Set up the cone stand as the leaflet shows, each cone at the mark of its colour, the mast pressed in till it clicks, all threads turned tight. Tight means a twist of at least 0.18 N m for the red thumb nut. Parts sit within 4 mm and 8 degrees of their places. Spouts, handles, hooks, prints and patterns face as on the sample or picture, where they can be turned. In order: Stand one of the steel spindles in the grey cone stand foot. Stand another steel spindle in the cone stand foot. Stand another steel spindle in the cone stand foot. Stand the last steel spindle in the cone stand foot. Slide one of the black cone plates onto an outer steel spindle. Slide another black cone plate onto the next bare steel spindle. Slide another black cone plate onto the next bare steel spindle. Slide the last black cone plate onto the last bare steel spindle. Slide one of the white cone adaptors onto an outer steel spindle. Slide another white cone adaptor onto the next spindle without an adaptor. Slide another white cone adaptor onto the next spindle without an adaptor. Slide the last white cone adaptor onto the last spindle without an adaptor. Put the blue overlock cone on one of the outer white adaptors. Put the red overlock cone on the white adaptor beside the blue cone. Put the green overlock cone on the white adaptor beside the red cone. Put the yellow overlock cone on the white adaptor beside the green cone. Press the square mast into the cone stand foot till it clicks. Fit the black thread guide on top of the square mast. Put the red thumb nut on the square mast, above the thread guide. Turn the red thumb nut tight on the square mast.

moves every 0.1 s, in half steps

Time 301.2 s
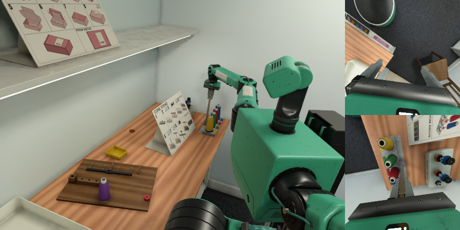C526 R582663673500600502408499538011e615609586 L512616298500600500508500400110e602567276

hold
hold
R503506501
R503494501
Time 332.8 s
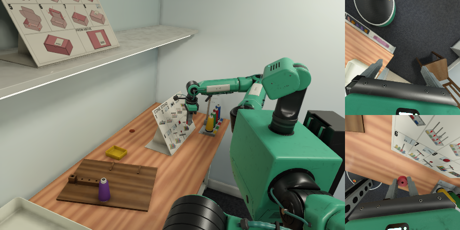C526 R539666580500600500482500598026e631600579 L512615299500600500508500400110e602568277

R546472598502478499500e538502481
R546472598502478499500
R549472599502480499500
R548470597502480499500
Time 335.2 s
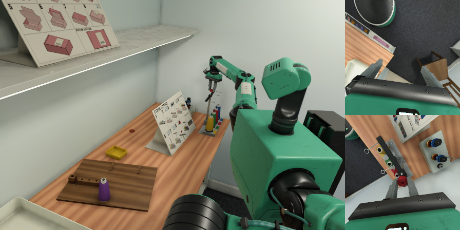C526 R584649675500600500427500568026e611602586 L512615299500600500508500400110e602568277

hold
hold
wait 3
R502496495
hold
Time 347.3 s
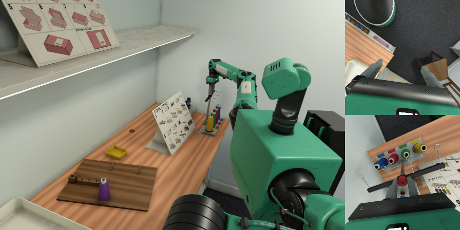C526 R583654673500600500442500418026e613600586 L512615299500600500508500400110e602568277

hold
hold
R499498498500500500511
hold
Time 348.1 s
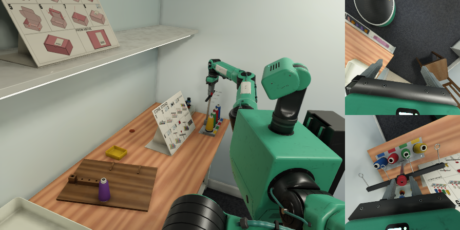C526 R582654673500600500446500416037e613600586 L512615299500600500508500400110e602568277

R504498499500400500500
R502498499500390500500
R502498499500390500500
R501498497499390498500e502508499
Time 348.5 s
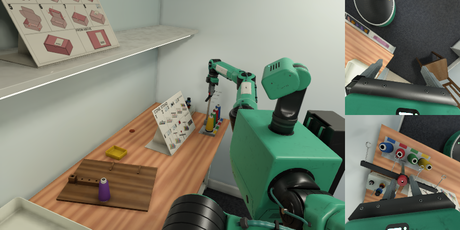C526 R582654673500600500529500404037e613601586 L512615299500600500508500400110e602568277

R503498497499388498500
R501496497499390498500
R502496499500388500500
R502498499500388500500e502504499
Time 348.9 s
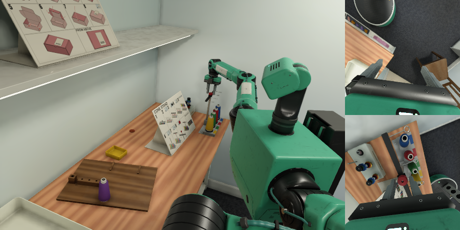C526 R582654673500600500589500455037e613602586 L512615299500600500508500400110e602568277

R504498499500390500500
R503498497499390498500
R501496497499390498500e502510499
R501496497500390500500
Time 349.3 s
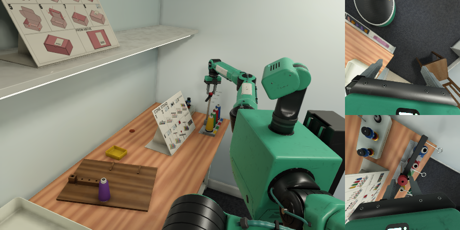C526 R582654673500600500594500533037e614603586 L512615299500600500508500400110e602568277

R502498499500390500500
R504498499499390498500
R501498497499390498500
R501496497500388500500e503506501
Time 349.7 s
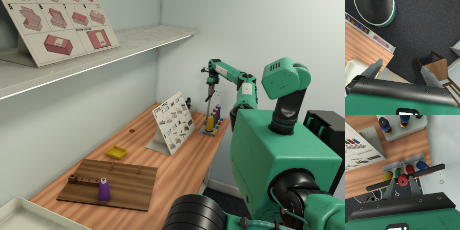C526 R582654673500600500541500591037e614603586 L512615299500600500508500400110e602568277

R502496499500388500500
R504498499499390498500
R503498497499390498500
R501498497499390498500
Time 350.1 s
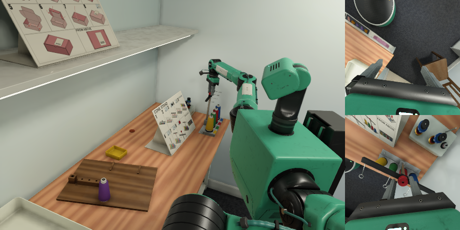C526 R582654673500600500472500596037e614603586 L512615299500600500508500400110e602568277

R502496499499390498500e500510500
R502496499497388499500
R502498499498388501500
R503498497499388498500
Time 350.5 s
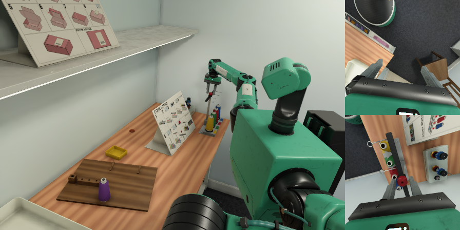C526 R582654673500600500407500537037e614604586 L512615299500600500508500400110e602568277

R503498497499414498500
R501498497500456500500
hold
hold
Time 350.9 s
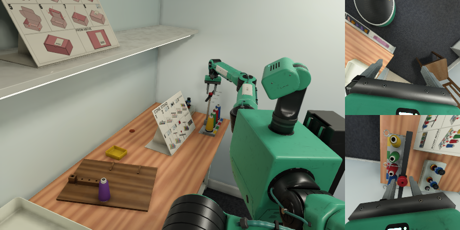C526 R582654673500600500400500508037e614604586 L512615299500600500508500400110e602568277

R502496499500502500463
hold
hold
R501498497
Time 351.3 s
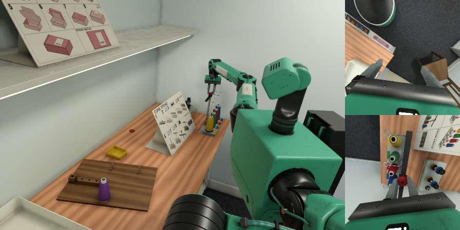C526 R582654673500600500400500509026e614604586 L512615299500600500508500400110e602568277

R501498497500524500500
R501498497501566502500e504506499
R501498497501598502500
R501498497501610502500
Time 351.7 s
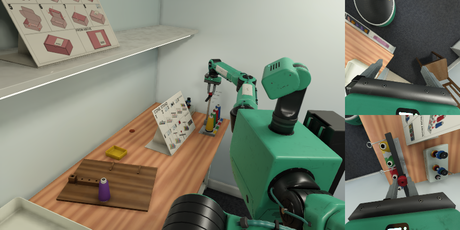C526 R582654673500600500412500548026e614604586 L512615299500600500508500400110e602568277

R502498499501610502500
R502498499501610502500e499500498
R503498497503610501500
R503498497503612501500
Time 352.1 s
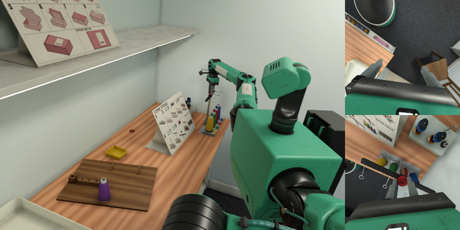C526 R582654673501600500483500599026e614604586 L512615299500600500508500400110e602568277

R503498497501610504500e506500498
R503498497501612502500
R503498497503612501500
R503498497503612501500e506498498
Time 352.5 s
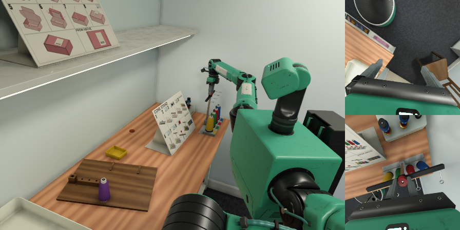C526 R582654674500600500560500580026e613603586 L512615299500600500508500400110e602568277

R503498497501610502500
R502498495501610502500
R502498495500612500500e501502497
R502498495500612500500
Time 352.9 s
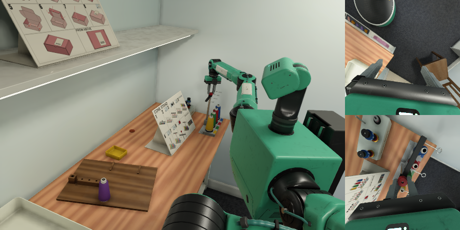C526 R582654674500600501599500512026e614603586 L512615299500600500508500400110e602568277

R502498495501612502500
R502498495501612502500
R500498496501610502500
R500498496499610503500e497500499
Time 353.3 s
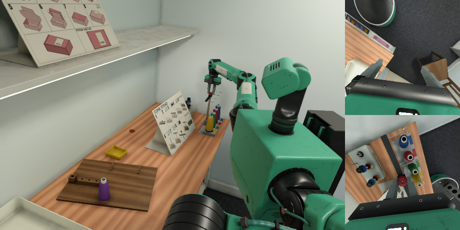C526 R583654674501600501583500444026e614601586 L512615299500600500508500400110e602568277

R500498496501612502500
R499498496501612504500
R499498496501610504500e504500499
R499498496501610504500
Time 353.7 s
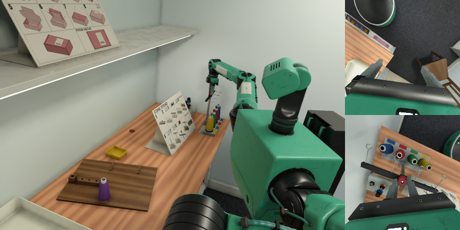C526 R583654673501600500517500401026e613601586 L512615299500600500508500400110e602568277

R499498498501612504500
R499498498501612504500
R499498498503586501500
R499498498503542501500
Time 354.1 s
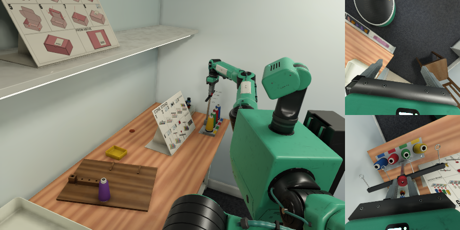C526 R583654673500600500442500418026e613600586 L512615299500600500508500400110e602568277

hold
hold
R500498500500500500511
hold
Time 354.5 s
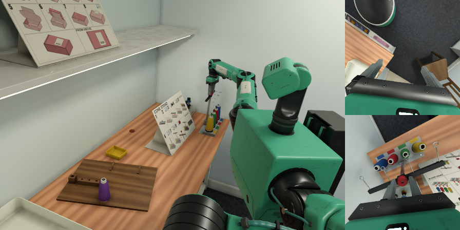C526 R582654673500600499441500419037e612600586 L512615299500600500508500400110e602568277

hold
hold
R503496497503492501500e509506501
R503496497500454500500
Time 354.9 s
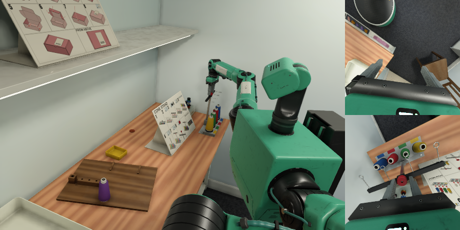C526 R582654673500600500446500416037e613600586 L512615299500600500508500400110e602568277

R504496499500414500500
R502498499500394500500
R501498497500390500500
R501498497499390498500e502508499
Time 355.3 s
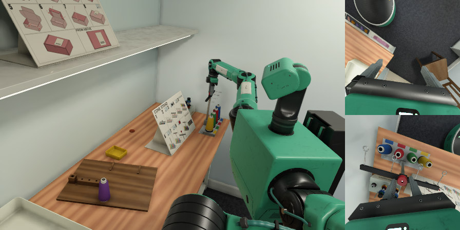C526 R582654673500600500518500402037e613601586 L512615299500600500508500400110e602568277

R504498499499390498500
R502498499499388498500
R502498499499390498500
R501496497500390500500e503506501
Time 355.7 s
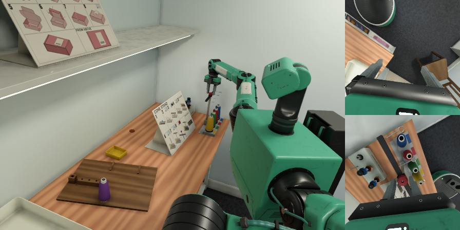C526 R582654673500600500584500446037e613601586 L512615299500600500508500400110e602568277

R503496497500390500500
R504498499500390500500
R502498499499388498500e501508497
R501498497499388498500
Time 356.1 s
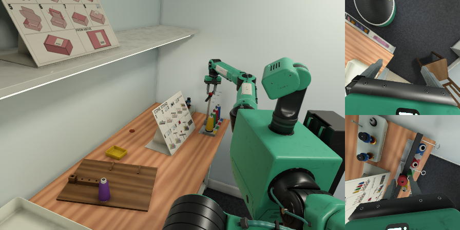C526 R582654673500600500597500523037e614603586 L512615299500600500508500400110e602568277

R501498497500388500500
R504498499500390500500
R503496497499388498500
R501496497499390498500e500506500
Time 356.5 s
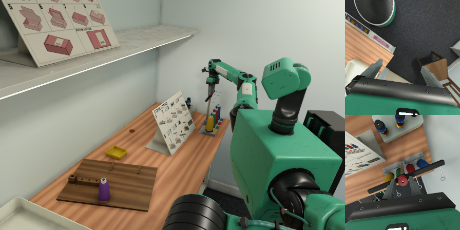C526 R582654673500600500550499587037e614603586 L512615299500600500508500400110e602568277

R501498497499390498500
R502498499498390501500
R504496499499388498500
R502498499499390498500e500508500
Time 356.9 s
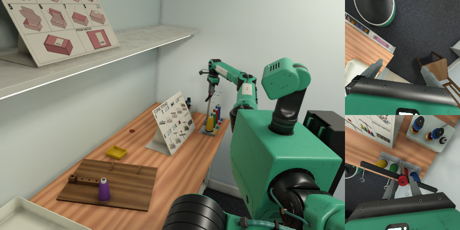C526 R582654673501600501472500596037e614603586 L512615299500600500508500400110e602568277

R501498497499390498500
R501498497498390501500
R504498499499388498500
R504496499499388498500
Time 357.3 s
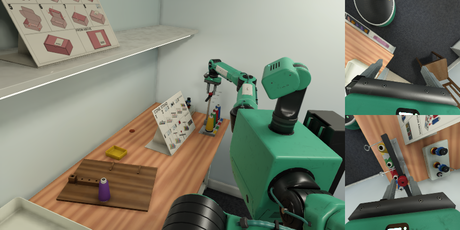C526 R582654673500600501411500546037e614604586 L512615299500600500508500400110e602568277

R501496497500396500500e501504502
R501498497498434501500
R502498499500476500500
hold
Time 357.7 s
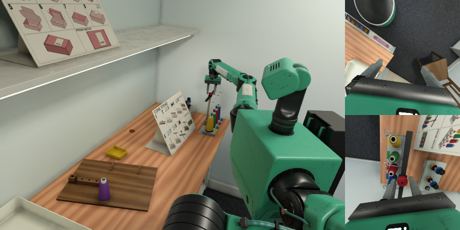C526 R582654673500600500400500508037e614605586 L512615299500600500508500400110e602568277

R501498497500500500463
hold
R501498497
hold
R501498497500508500500
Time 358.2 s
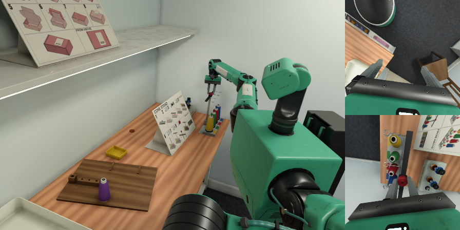C526 R582654673500600500400500508027e614605586 L512615299500600500508500400110e602568277

R501498497500546500500
R501498497501586502500
R501498497501606502500e502502499
R502498499501610502500
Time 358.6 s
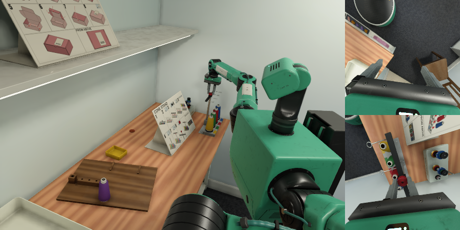C526 R582654673500600500417500556027e614604586 L512615299500600500508500400110e602568277

R502498499501612502500
R501498497503612501500
R503498497503612503500e510502498
R503498497503610503500
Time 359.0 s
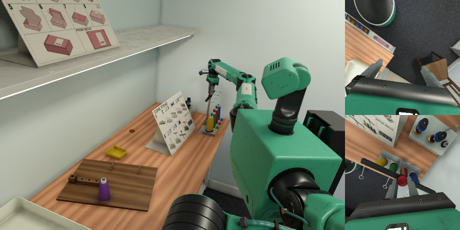C526 R582654673500600500484500599027e614604586 L512615299500600500508500400110e602568277

R503498497503610501500
R503498497501610502500
R503498497503612501500e503502501
R503498497503612501500
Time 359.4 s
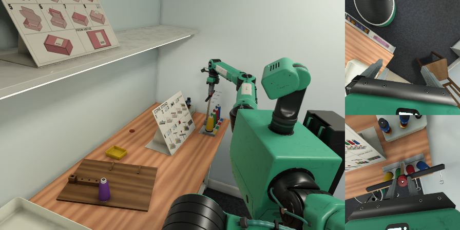C526 R582654674500600500560500580027e614603586 L512615299500600500508500400110e602568277

R503498497501610502500
R502498495501610502500
R502498495500612500500e501500497
R502498495501612502500
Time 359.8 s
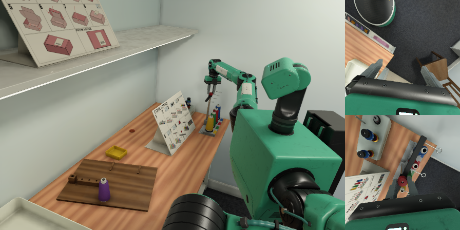C526 R582654674500600501598500522027e614603586 L512615299500600500508500400110e602568277

R502498495501610502500
R500498496501612502500
R500498496499610503500e497502499
R500498496499612503500
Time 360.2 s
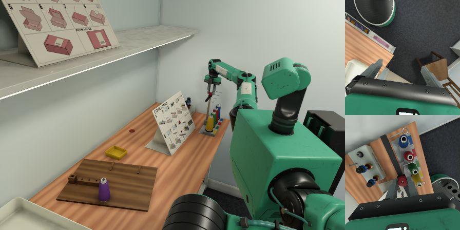C526 R583654674501600500577500436027e613602586 L512615299500600500508500400110e602568277

R500498496501610504500
R499498496501610504500
R499498496501610504500e504500499
R499498498501612502500
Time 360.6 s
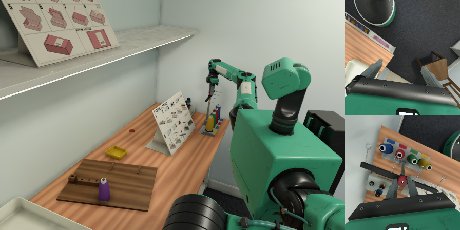C526 R583655673500600500507500400027e613601586 L512615299500600500508500400110e602568277

R499498498503612501500
R499498498503604501500
R499498498503564501500
R499498498503524501500
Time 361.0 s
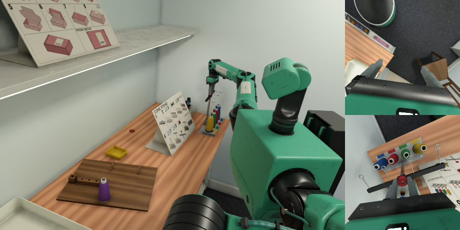C526 R583655673500600499443500418027e613600586 L512615299500600500508500400110e602568277

hold
hold
R500498500502500499510
hold
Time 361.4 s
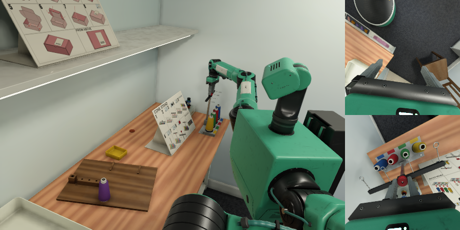C526 R582655673500600500441500419036e613600586 L512615299500600500508500400110e602568277

hold
R504496499501498502500
R504496499501492502500
R504496499500454500500e503510501
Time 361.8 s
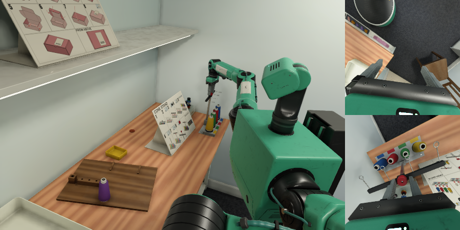C526 R582655673500600500441500419037e613600586 L512615299500600500508500400110e602568277

R501498497499414498500
R501498497499394498500
R503498497499390498500
R503496497500388500500
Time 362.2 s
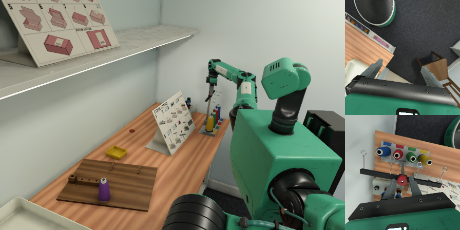C526 R582655673500600500498500400037e613601586 L512615299500600500508500400110e602568277

R502498499500390500500e503510501
R502498499499390498500
R501498497499388498500
R501498497499388498500
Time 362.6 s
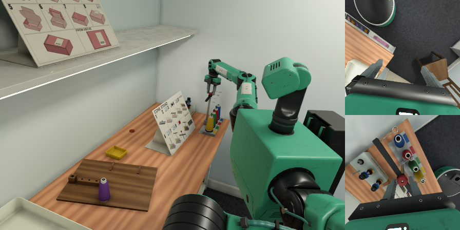C526 R582655673500600500578500438037e614602586 L512615299500600500508500400110e602568277

R504496499500390500500e503508501
R502496499500390500500
R502498499500390500500
R501498497499388498500
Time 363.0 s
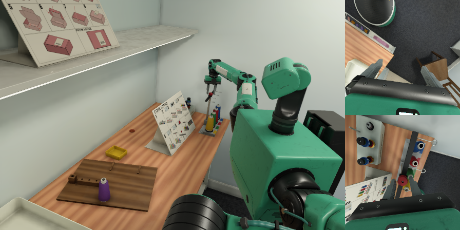C526 R582654673500600500599500513037e614603586 L512615299500600500508500400110e602568277

R503498497499388498500
R503498497499388498500e501506502
R504498499499390498500
R502498499500390500500
